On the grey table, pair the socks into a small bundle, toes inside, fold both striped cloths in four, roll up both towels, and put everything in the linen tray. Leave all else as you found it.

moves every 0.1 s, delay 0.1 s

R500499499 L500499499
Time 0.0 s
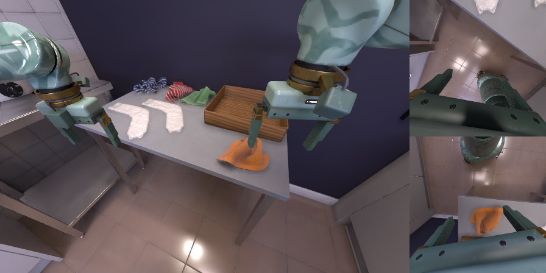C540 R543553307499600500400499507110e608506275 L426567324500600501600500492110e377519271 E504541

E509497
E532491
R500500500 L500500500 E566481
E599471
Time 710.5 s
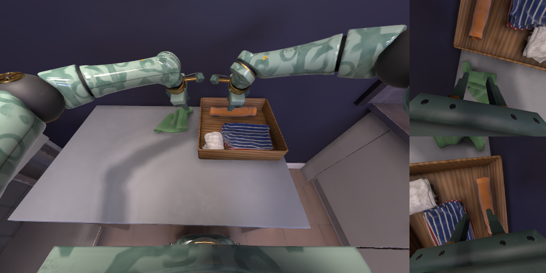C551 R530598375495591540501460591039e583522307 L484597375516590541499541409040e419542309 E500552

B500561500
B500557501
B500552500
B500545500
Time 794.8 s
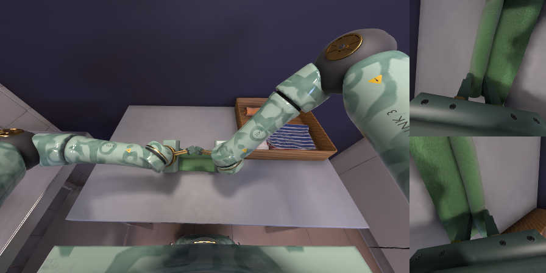C551 R516630329497585552501448585026e562526310 L478629329517584551499552415026e399564294 E500552

R500499489495500500503 L500499489495500500504
R500499490495500500500 L500499490495500500500
R501498491494500500506 L500498491495500500506
R501493493490500500500 L500493493491500500500
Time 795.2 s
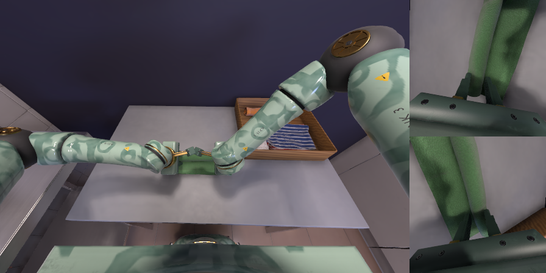C551 R516630325497589546501454589029e563525310 L478629325516588545499546411031e399563294 E500552

R500487495486500500506e515488497 L500487495486500500506
R500483497484500500500e522491497 L500484497483500500500
R500483498483500500504e523496497 L500484498483500500503
R500488502482500500500e518500498 L500488502482500500500
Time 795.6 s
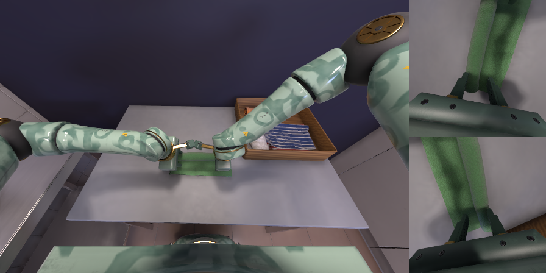C551 R516625323497596529501471596041e569522309 L477625323516594529499529404043e399557297 E500552

R500493507482501500504 L500492507481500501504
R500498511481500500500 L500497511481500501500
R500497516481500500503 L500496516481499500504
R500497515481500500500 L501497515481499500500
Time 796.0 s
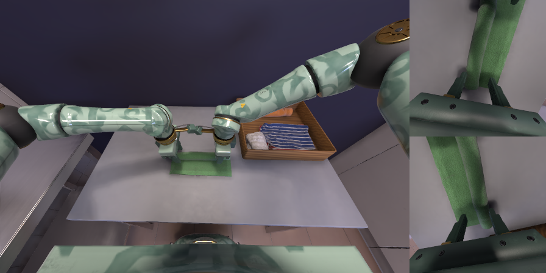C551 R516622326497600503501497600049e574524309 L477622326515599503498503400050e403552300 E500552

R499497511482500501500 L501497512482500500500
R499499506489500501500 L500498506489500500500
L500499502
R500499499500499500500
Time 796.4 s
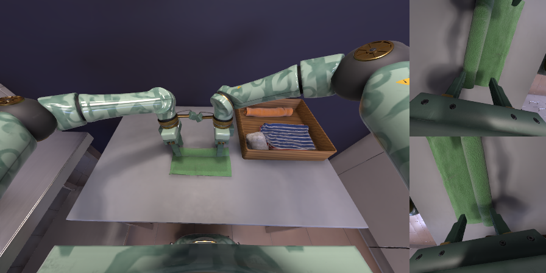C551 R516621331496598479502521598052e572530310 L478621331515597479499479402054e410551304 E500552

hold
hold
hold
hold
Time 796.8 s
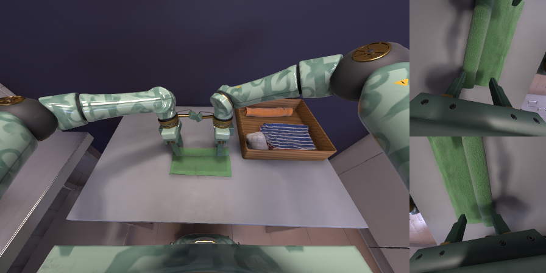C551 R516621331496598479501521598052e572531310 L478621331515597479499479402054e410551304 E500552

R502501504495500500497 L498500503495500499497
R505502510490500500500 L496501508490500500500
R507503513488500500500 L495503512488500500500
R508502514489500500497 L495503512488500500497
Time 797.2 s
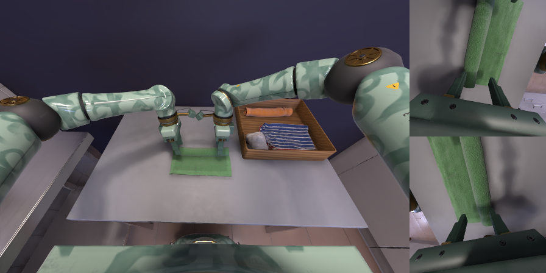C551 R517622333496596472501528596049e570533311 L477621333515595473499472404051e412552305 E500552

R506503511489500500500 L495503509489500500500
R504505508489500500500 L496504506490500500500
R501510504492500500500 L498510503492500500500
R500515501495500500500e489523499 L500515501495500500500
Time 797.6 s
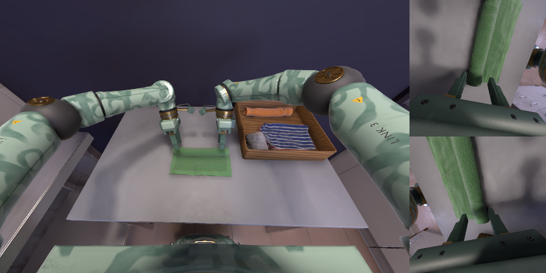C551 R520623338496590456501544590046e563541311 L475623337516589457499457410048e421554308 E500552

R500517499496500500500e491523498 L500517499496500501500
R500516499497500500497e491520497 L500516498497500501497
R500510499 L500510498
R500505497 L500505497500500500497
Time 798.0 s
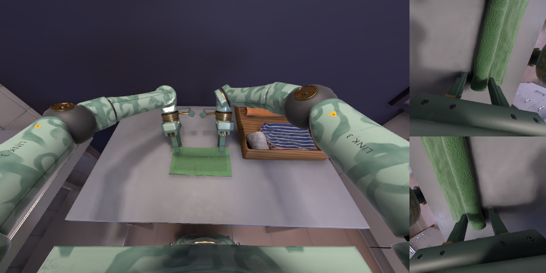C551 R520629337495587450501550587045e558550310 L475629337515586451499450413045e426559308 E500552

R500502496500500499497 L500502497
R500502496 L500502497500500500497
R500502496500500500497 L500502495
R500502494 L500502495500500500497
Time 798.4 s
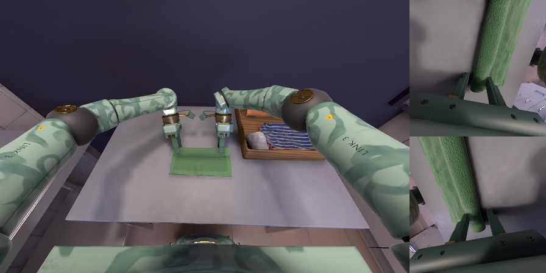C551 R520631337496587450501550587041e558551310 L475630336515586451499450413039e426560307 E500552

R500501494500500500497 L500502494
R500502494 L500502495499500500497
R500501495499500500497 L500502494499500500500
R500501495 L500501495500500500497
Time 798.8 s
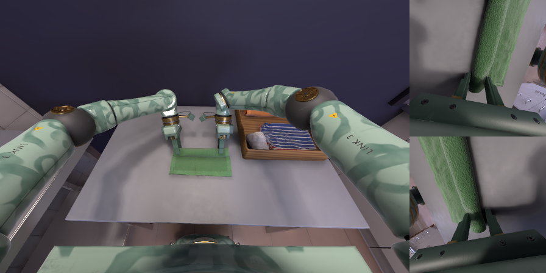C551 R520631336496587451501549587035e560550310 L475631335515586451499450413033e425560307 E500552

R501501496499500500497
L500501497499500500497
R500501498500500500497
R500501498 L500500499500500500497
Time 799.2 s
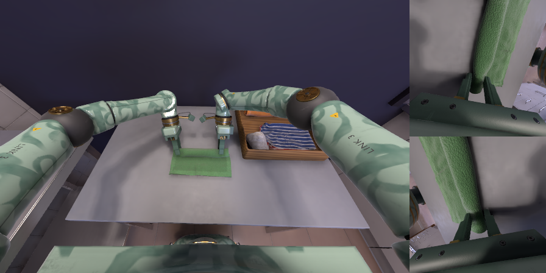C551 R520631335496587450501550587029e560550310 L475631334515586451499450413027e424560307 E500552

R500500499500500500497
L500500500500500500497
R500500499500500500497 L500500500
L500500499500500500497
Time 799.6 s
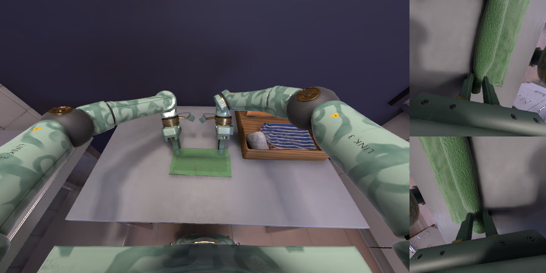C551 R520632334496586450501550587023e560550310 L475631333515586451499450413022e424560307 E500552

R500500500500500500497
L500500499500500500497
R500500500500500500497 L500500500
L500500500500500500497
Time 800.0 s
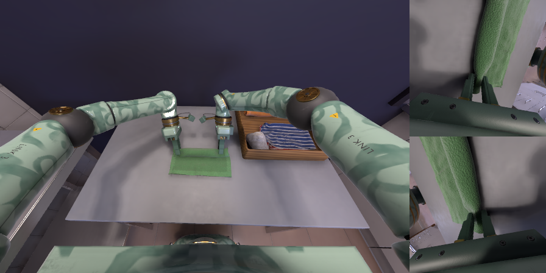C551 R520632334496586450501550586018e560550310 L475631333515586450499450413017e424560307 E500552

R500500499501500500497
L500500499500500500497
R500500500500500500497
hold
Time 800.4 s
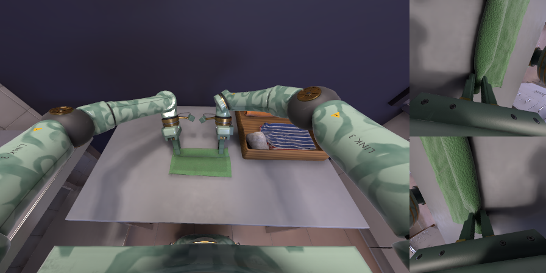C551 R520631334496587450501550587014e561550310 L475631333515585450499450413015e424560307 E500552

hold
hold
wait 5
R501499500504500500500 L499499500504500500500
R501498500509500500500 L499497500509500500500
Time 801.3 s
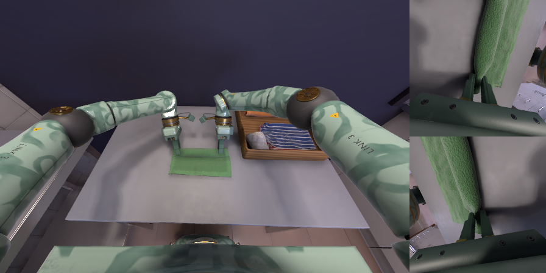C551 R520631334496586450501550586013e560550310 L475631333515585450499450413015e424560307 E500552

R501495501514500500500 L500495501514500500500e478488497
R500494503517500500500 L500494503517500500500
R500493505519500500497 L500493505518500500500
R500494506519500500500 L500493507518500500497
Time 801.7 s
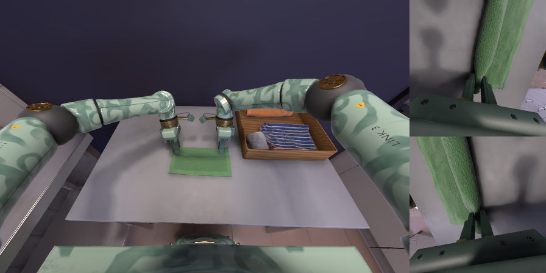C551 R520630335497594466501534594012e569543311 L475629334515593467499466406014e416556305 E500552

R500495508517500500500 L500495509518500500500
R500496509516501500500 L501496510517500499500
R500497511516501500500 L501497512515501499500
R500498511515500500500 L500498513515501500500
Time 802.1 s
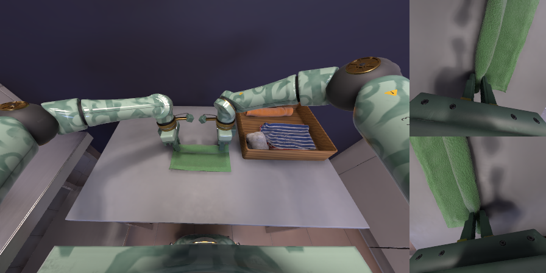C551 R520628338497600491501509600011e575535310 L475627338516598492499492400013e408554303 E500552

R501498511515499500500 L500499513516500500500
R501499510516500500500 L500499512516500500500
R500498508516500500500 L500498509515500500500
R500499505515500500500e504499499 L499499505515500500500
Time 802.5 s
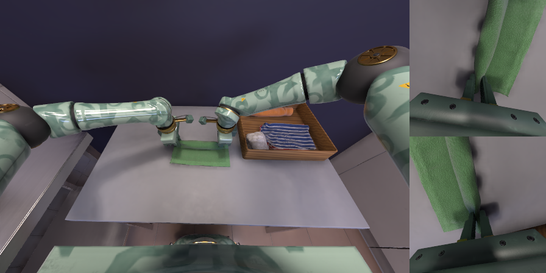C551 R520627343497599514501486599011e576531310 L475627343516598514498514401013e405554301 E500552

R500499500516500500500 L500500500516500500500
R501501495517500500500 L500500496517500500500
R500501492517500500500 L500501492517500500497
R499501491516500500500 L500501490517500500500
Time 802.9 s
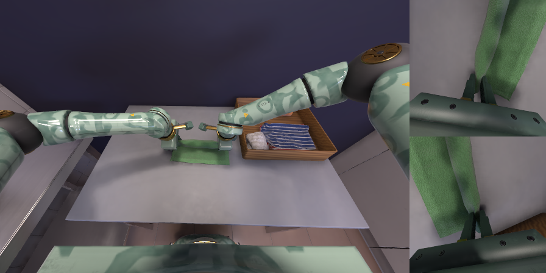C551 R520627344497593537501463593011e577531310 L475627344516592536499536407013e401556298 E500552

R500501490514500500500 L500502490515500500500
R500502490512500500500 L500502490512500500500
R498503490511500500500e479497503 L500502491511500500500
R499503490510500500500e448475500 L500502491510500500500
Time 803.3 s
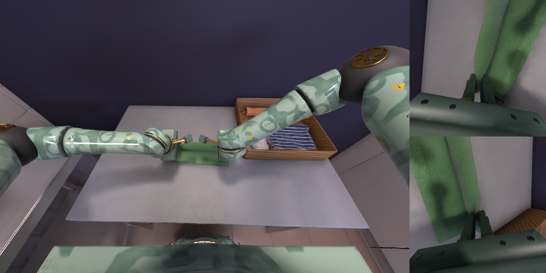C551 R520628340497584555501445584011e574532310 L475628340516583554499555416012e398562294 E500552

R501501491e453473498 L500502490
R502500491500501499500 L500501488500500500500
R503503490496501500500 L501503489497500500500
R501501492496500500500e506502500 L501501493497500500500
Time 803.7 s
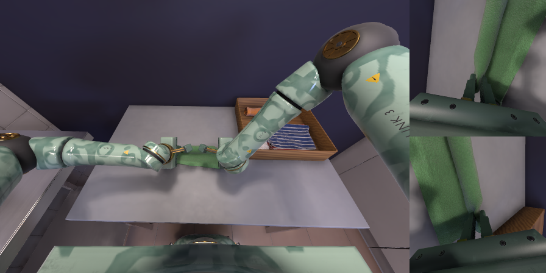C551 R520629335497579562501438579011e560525310 L475628336516578560499561421012e397566292 E500552

R500501494e507503501 L499501495498500500500
hold
hold
hold
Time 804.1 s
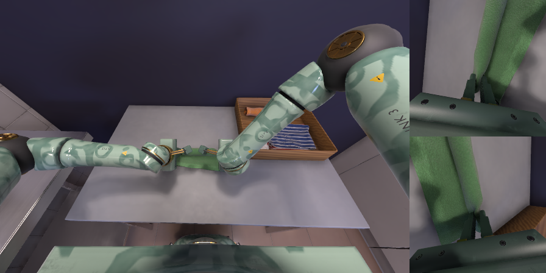C551 R520629333497581559501441581011e562525310 L475628333517580558499559419012e397565292 E500552

hold
R500501498498500500500 L500501498498500500500
R500502496496500500514e508503500 L500502496496500500513e501494502
R500501495495500500500e509502500 L500501494495500500500
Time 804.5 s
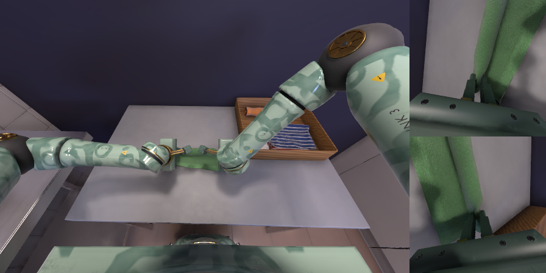C551 R520629333497581558501442581011e562525310 L475629333517580557499558419012e396565292 E500552

R500501494495500500504e507501500 L500501493495500500506
R500501492495500500500e506501500 L500500492495500500500
R500500490495500500500e508502500 L500500491495500500500
R500499489495500500500 L500499489495500500500
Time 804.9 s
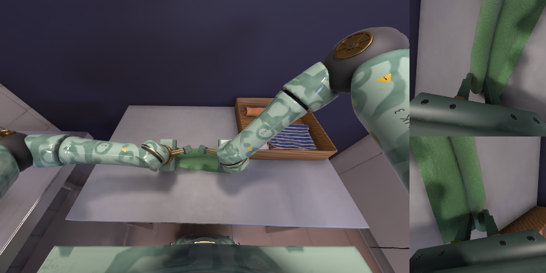C551 R520630330497585552501448585027e565526310 L475630330517584551499552415026e397564292 E500552

R500499488495500500503 L500499488495500501504
R500499489495500500500 L500499490495500500500
R500499491495501500506 L500498492494500500506
R501494494491501500500e511495498 L500493494490500500500
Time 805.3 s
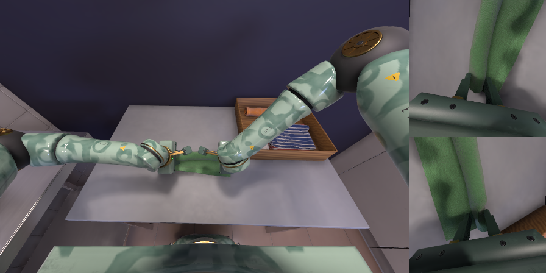C551 R520630326497589546501454589030e567526310 L475629326516588545499546411031e396562293 E500552

R501487495486500500506e522493497 L500487495486500500506
R500483497483500500500e525493496 L501483497484500500500
R499483498483500500504e523496496 L500484498483500501503
R499487503483500500500 L500487503482500501500
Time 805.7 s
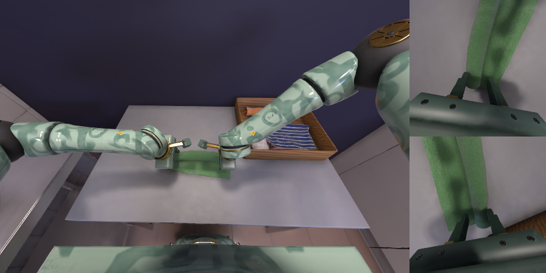C551 R520625324497596529501471596042e574523309 L474625324516594529499529404043e396556295 E500552

R500494506481500500503 L500493506481500500504
R500496512481500500500 L500496512481500500500
R500497515481500500504 L500497515481500500504
R500498514481500500500 L501497514481499500500
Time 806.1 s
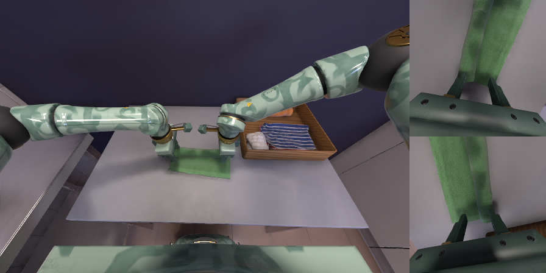C551 R520622327497600503502497600049e578525308 L474622327515599503498503400050e401551299 E500552

R500498512482500501500 L501497512482499500500
R499498507489499501500 L500498507489500500500
hold
R500499499500500500500
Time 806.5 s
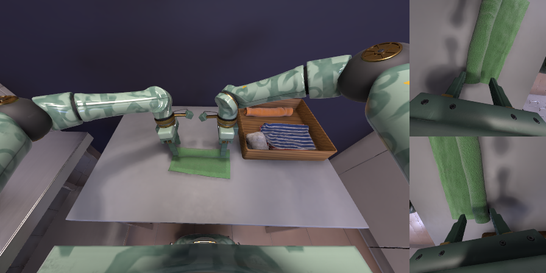C551 R520621332496598479501521598053e575531309 L475621332515597479499479402054e408550303 E500552

hold
R500500500499500500500 L500500500499500500500
R500501502495500500500 L501501503495500500500
R500502503490501500497 L502502505490501500497
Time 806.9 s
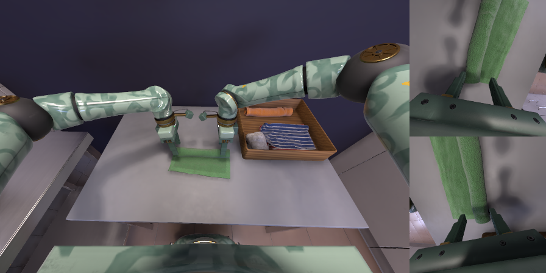C551 R520621332496598479501521598053e575531310 L475621332515596479499479402054e408551304 E500552

R500503505487502500500 L502503507487502500500
R500503506486502500500 L502503508486502501500
R500503505487501500500 L502503507487501501500
R500505503488501500500 L502505505488501500500
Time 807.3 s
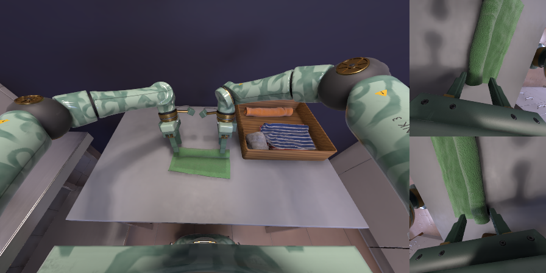C551 R520622334495592462503538592053e569537311 L475622335514591462497462408051e418553307 E500552

R499509500491501500500 L501509502491501500500
R499514499495501500500 L500513500495501500500
R500515499497500500500 L500515499497500501500
R500514499497500500497e493519498 L500514498497500501497
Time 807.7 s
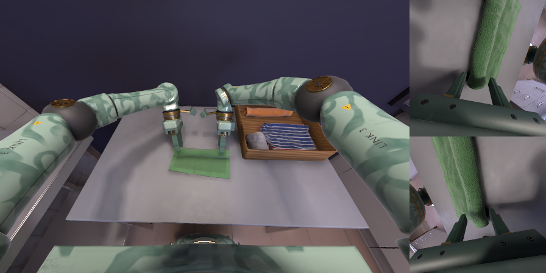C551 R520626335494586450504551586050e562546311 L476626336514585449495449414051e428557308 E500552

R500509498e498514499 L500509498
R500505498499500500497 L500505498
R500502497 L500502497500500500497
R500502496500500500497 L500503495
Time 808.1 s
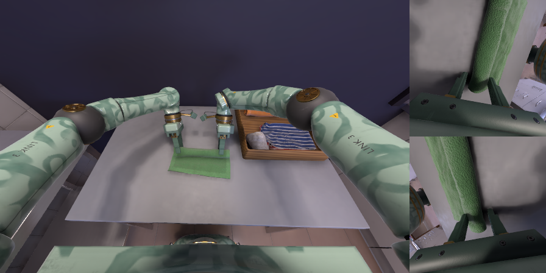C551 R520630334494585447504553584044e560551310 L476629336513584447496447415047e431559308 E500552

R500503494 L500503495500500500497
R500502494500500500497 L500504493
R500503492 L500503493499500500497
R500502493500500500497 L500503492
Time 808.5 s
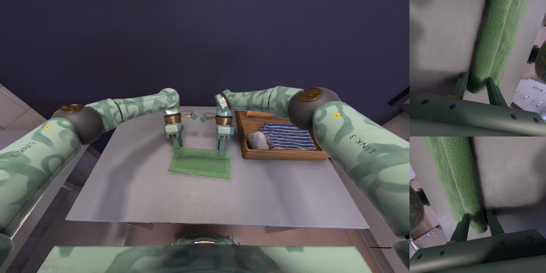C551 R520631333494585448504553585038e561550310 L476630335513584448496448415041e429560308 E500552

R500503493499500500500 L500503492499500500497
R500502494499500500497
R500503494 L500503494499500500497
R500503496499500500497
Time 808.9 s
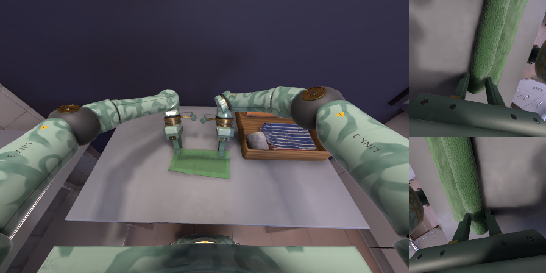C551 R520631332494585448504552585032e563550310 L476630334513584448496448415036e428560308 E500552

R500503496 L500503496499500500497
R500502497499500501497 L500503496
L500503497499500500497
R500502498500500500497
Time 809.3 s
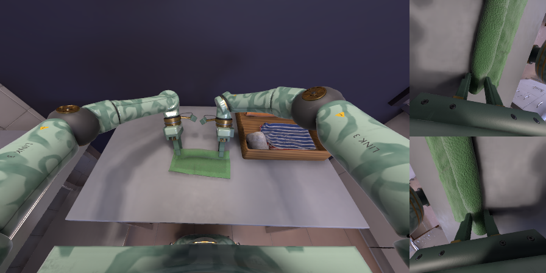C551 R520631331494585447504553585026e563550310 L476631333513584448496448415030e427560308 E500552

L500502498499500500497
R500501499500500500497
L500501498500500500497
R500500499499500500497
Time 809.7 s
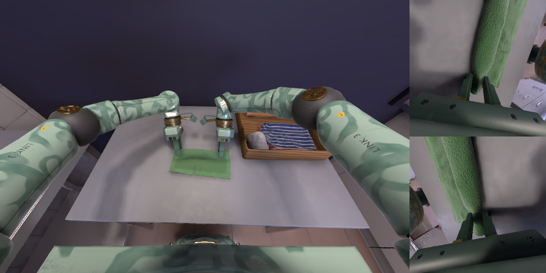C551 R520632331494585448504553585021e563550310 L476631333513584447496447415024e427560308 E500552

L500501499500499500497
R500500500500500500497
L500500500500500500497
R500500500501500500497
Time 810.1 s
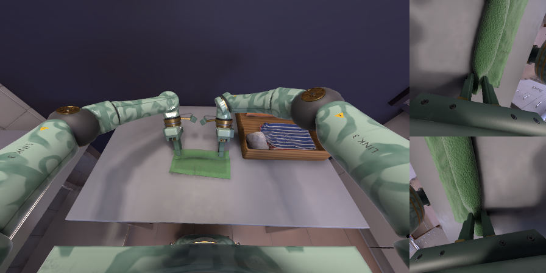C551 R520632330494584447504554584016e563550310 L476631332513584447496447415020e427560307 E500552

L500500500500500500497
R500500500500500500497
L500501500500500500497
hold
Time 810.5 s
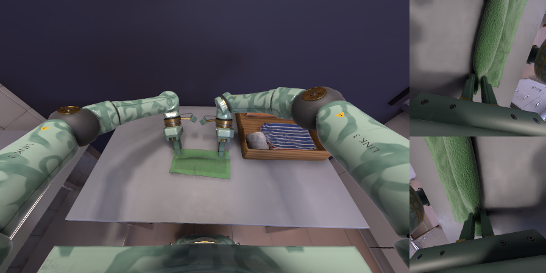C551 R520632330494585447504553585014e563550310 L476631332513584447496447415016e427560308 E500552

L500501500501500500497
hold
hold
R501499501504500500500 L499499500504500500500
